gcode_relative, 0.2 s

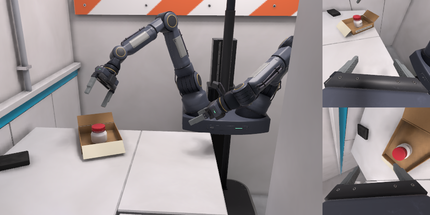R 438 -599 206, 64 -32 -70, -57 41 -71, 100. L 423 -176 126, -30 -77 -57, -93 37 0, 106. Camera 1556 -251 584, -94 -6 -35, -7 100 0

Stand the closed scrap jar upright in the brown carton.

M2
